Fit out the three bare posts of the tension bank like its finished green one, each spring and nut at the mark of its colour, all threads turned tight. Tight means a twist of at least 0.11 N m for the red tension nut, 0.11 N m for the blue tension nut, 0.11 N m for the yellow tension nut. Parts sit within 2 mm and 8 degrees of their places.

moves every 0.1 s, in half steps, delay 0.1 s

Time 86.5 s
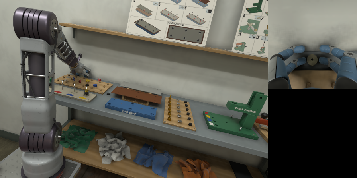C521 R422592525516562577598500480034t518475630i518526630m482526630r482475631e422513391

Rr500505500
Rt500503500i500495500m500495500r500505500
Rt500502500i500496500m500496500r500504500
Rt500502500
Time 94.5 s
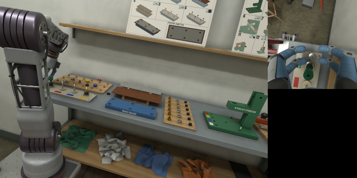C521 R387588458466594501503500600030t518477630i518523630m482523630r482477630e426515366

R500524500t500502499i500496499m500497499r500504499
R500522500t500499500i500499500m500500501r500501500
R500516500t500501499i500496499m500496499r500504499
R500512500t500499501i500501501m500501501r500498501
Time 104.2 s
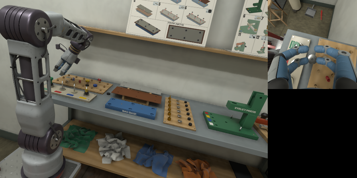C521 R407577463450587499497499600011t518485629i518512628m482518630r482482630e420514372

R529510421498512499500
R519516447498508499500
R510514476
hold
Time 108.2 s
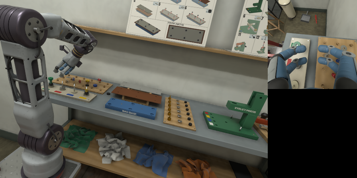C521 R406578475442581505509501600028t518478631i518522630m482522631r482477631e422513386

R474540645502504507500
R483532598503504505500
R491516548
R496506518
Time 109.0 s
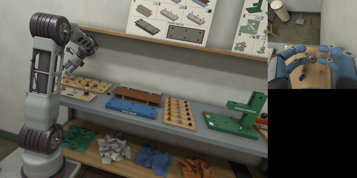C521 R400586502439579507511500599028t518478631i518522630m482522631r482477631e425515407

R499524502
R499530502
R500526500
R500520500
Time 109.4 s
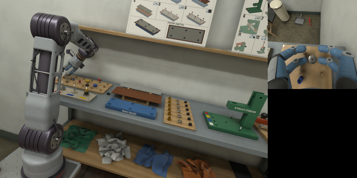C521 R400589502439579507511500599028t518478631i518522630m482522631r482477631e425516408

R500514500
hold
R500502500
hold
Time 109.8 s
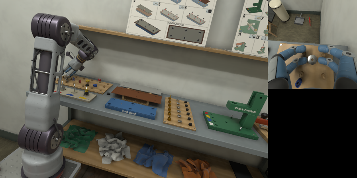C521 R400592502439579507512500599028t518478631i518522630m482522631r482477631e426516408

hold
R500504500t500504500i500497500m500497500r500504500
Rt500506500i500495500m500495500r500505500
hold
Ri500496500m500495500r500505500
Rt500500499i500498499m500498499r500503499
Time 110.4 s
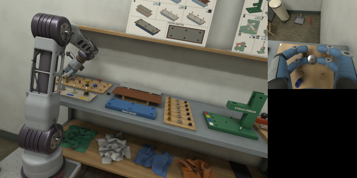C521 R400592502439579507512500599019t518483631i518518630m482519630r482481630e426516408

Rt500501498i500496498m500496498r500505498
hold
R500502500t500502499i500496498m500495498r500506498
R500496500i500498499
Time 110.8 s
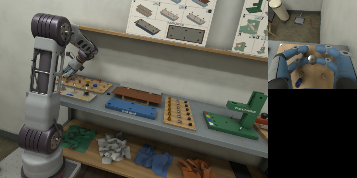C521 R400592502439579507512500599014t518484629i518514629m482518630r482482630e426516408

R501488498
R507476483500504500500
R517462466500510500500
R535442436499518497500
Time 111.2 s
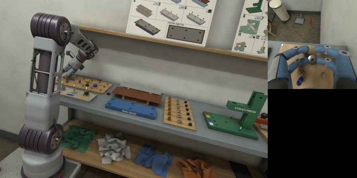C521 R401589500439579508513500599011t518485629i518513628m482518630r482482630e425515403

R550432409499526497500
R558440391499530497500
R562460385499532497500
R563480382499532497500
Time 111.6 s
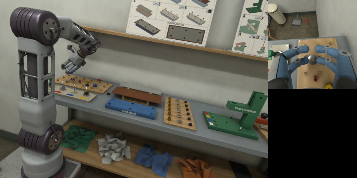C521 R410578485442580517529500596011t518485629i518513628m482518630r482482630e422513384

R563494382500532500500
R560502385499532502500
R557504394499530502500
R543512419500522500500
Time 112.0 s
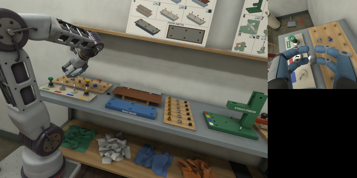C521 R423576462447579531550500587011t518485629i518513628m482518630r482482630e408517362

R527518448500514500500
R514514475
R505506491498502499500
hold
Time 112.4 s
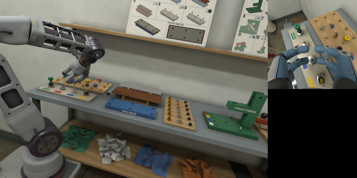C521 R430578450450578537560500580011t518485629i518513628m482518630r482482630e397520358

R500500500
hold
hold
R500502500499500497500
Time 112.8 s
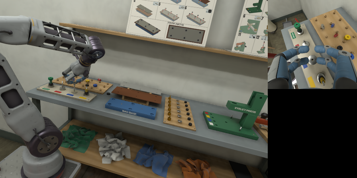C521 R430578450451579537560500580011t518485629i518513628m482518630r482482630e397520358

R500504500497500497500
R500508500
R499510502
R500514500
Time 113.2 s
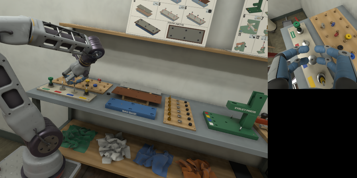C521 R430580450452580536560500580011t518485629i518513628m482518630r482482630e397520358

R500516500
R500524500
R500532500
R500536500
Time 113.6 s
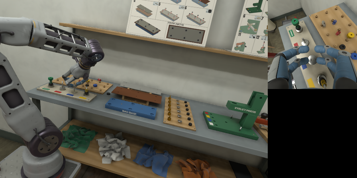C521 R430584450452580536560500580011t518485629i518513628m482518630r482482630e398520358

R500536500
R500526500m500495498
R500514500
hold
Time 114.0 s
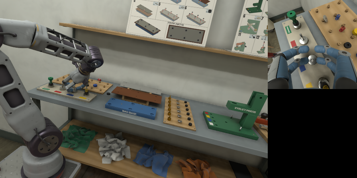C521 R430590450452580536560500580011t518485629i518513628m482518630r482482630e399519359

hold
Rt500499502i500503503m500497501r500502500
hold
Ri500503502r500503500
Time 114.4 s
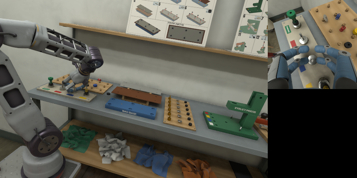C521 R430590450452580536560500580013t518485630i518514629m482518631r482482631e399519359

Rm500497499
Rm500496499r500504499
Rt500498500i500502500m500498499r500502499
Rt500494500i500505500m500502498r500498499
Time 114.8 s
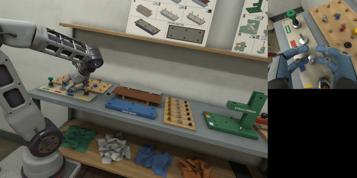C521 R430590450452580536560500580016t518484631i518516631m482518632r482482632e399519359

R500498500t500493500i500506500m500504498r500496499
Rm500505498r500495499
R499498502500498500500m500504500
R495488509500490500500r500498500
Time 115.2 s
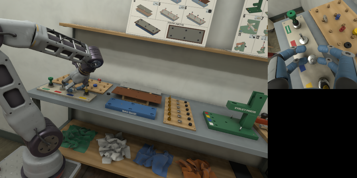C521 R430590450452580536560500580028t518478631i518522631m482521630r482479631e399519359

R488476519500476500500
R476468536501456503500
R466470552501436504500
R458482564501422504500
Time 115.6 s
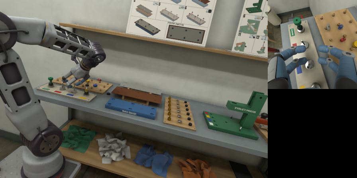C521 R425584456443579521534500594029t518477631i518522631m482522630r482477630e410516366

R455494568501418504500
R453500569500416506500
R453500569498416506500
R451502568498420506500
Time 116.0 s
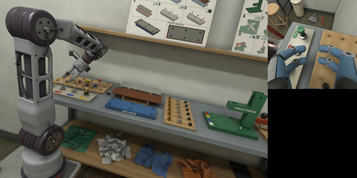C521 R416583467439578489483501599029t518477631i518522631m482523630r482477630e422513384

R455502561499426504500
R466504546499444504500
R478504529499464502500
R489502513499484502500
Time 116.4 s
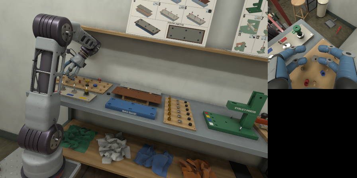C521 R409584477449577461441502581029t518477631i518522631m482523630r482477630e426516409

hold
hold
hold
hold
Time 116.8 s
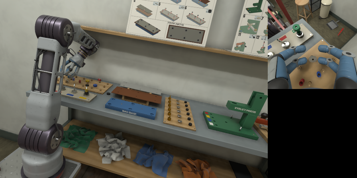C521 R408584478450576458437502578029t518477631i518522631m482523630r482477630e426517413

R499512502496498499500
R499526502495498496500
R499532502495498496500
R500528500
R500522500498500499500
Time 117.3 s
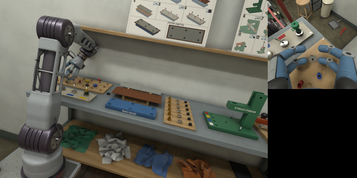C521 R408588479452576456437505577029t518477631i518522631m482523630r482477630e426518416

R500514500
hold
R500502500
hold
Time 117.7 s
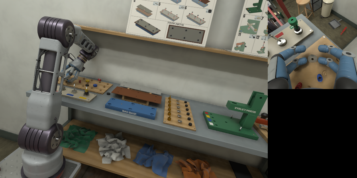C521 R408591479452576455437506577029t518477631i518522631m482523630r482477630e426518417

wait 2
R500502500t500505500i500496500m500497500r500503500
Rt500506500i500495500m500495500r500505500
Ri500495500
Rt500503500i500496500m500495500r500505500
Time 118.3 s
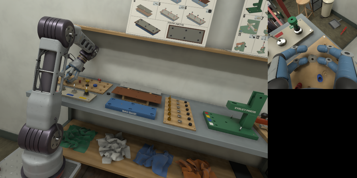C521 R408591479452576455437506577021t518482631i518519631m482520630r482480631e426518417

Rt500499499i500498499m500498499r500502499
Rt500500499i500497498m500496498r500504498
Rt500500498r500504497
R500500500
R500494500
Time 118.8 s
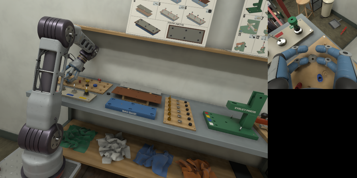C521 R408591479452576455437506577016t518483630i518515629m482519630r482482630e426518417

R500488500r500503499
R500484500
R501484498
R510484482508502494500
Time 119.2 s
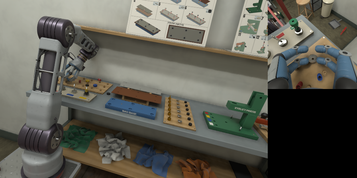C521 R408589479452576455437506577015t518483629i518515629m482519630r482482629e426518416

R520484462517504487500
R532488439526508479500
R541496425530510472500
R542488423529512463500
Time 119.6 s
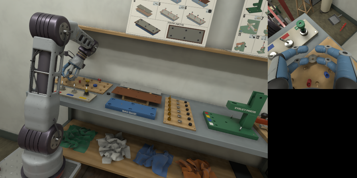C521 R412587472457583465439503579015t518483629i518515629m482519630r482482629e425515403

R538476428521514454500
R537470432517516453500
R537472430518518456500
R541480431522520465500
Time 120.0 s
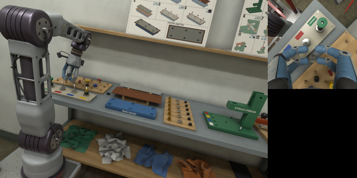C521 R421583458481597483448504585015t518483629i518514629m482519630r482482629e421514375

R540490439521518473500
R530500459516512484500
R516504478507506492500
hold
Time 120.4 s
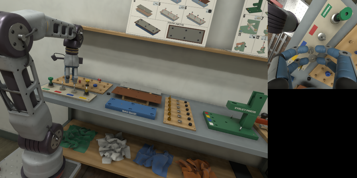C521 R429581446499600500460500592015t518483629i518514629m482519630r482482629e418519352

R501502498501500498500
hold
hold
hold
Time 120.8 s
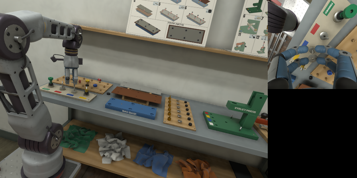C521 R430581446500600500460500592015t518483629i518514629m482519630r482482629e418519352

R501500498516500509500
R501500496531500516500
R501502496525500512500
R500506500511500506500
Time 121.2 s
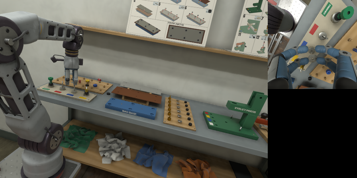C521 R429581445495599510460489591015t518483629i518514629m482519630r482482629e415521347

R500508500
R501510498
R500512500
R500516500
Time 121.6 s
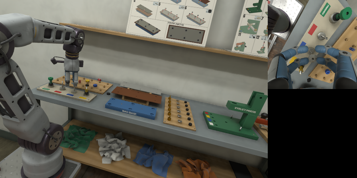C521 R429583445492599515461483590015t518483629i518514629m482519630r482482629e413522345

R500524500
R500532500t500502500i500497499m500495498r500504499
R500534500m500496499
R501532498t500502500r500503500
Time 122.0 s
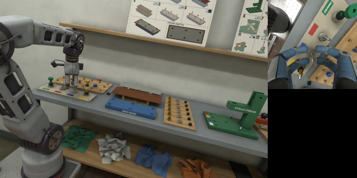C521 R429588446492599515461483590013t518484629i518513628m482515629r482486628e413522345

R500522500t500502500i500498500m500497500
R500512500t500499502i500504503m500501502r500497503
R500506500
Ri500504502m500502502
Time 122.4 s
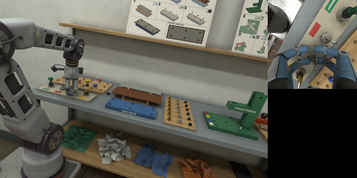C521 R429592446492599515461483590010t518486629i518512629m482515630r482487629e413522345

hold
hold
Rm500500499
hold
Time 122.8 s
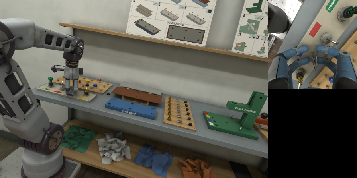C521 R429592446492599515461483590015t518484631i518516631m482516631r482485631e413522345

R500500500497500501500t500499500i500502500m500501499r500498500
R500500500492500504500t500495500i500505500m500505500r500495500
R499498502486500504500t500492500i500508500m500508500r500492500
R499498504484498505500t500489501i500510500m500510500r500489500
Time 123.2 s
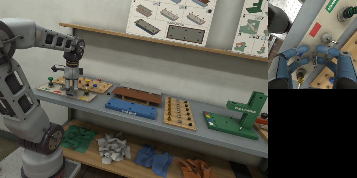C521 R429592445491599512461485591018t518483631i518517631m482517630r482483631e413521346

R499498504482498505500t500491500i500510500m500510500r500488500
R499500502481498507500r500493500
R499498504481498507500
R499498504484498505500m500501500
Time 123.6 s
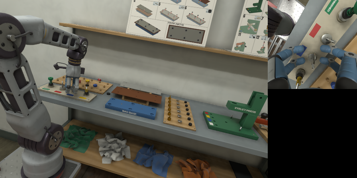C521 R429592446488599500460495592040t518471631i518528631m482528631r482471631e415518355

R498498506484498505500
R499500504482498505500
R499500504482498505500
R499500504486498504500
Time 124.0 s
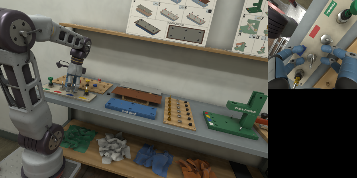C521 R429592446484598488459505591043t518471631i518530631m482530631r482471631e417516363

R498500506492500504500
R498500506
R498502506
hold
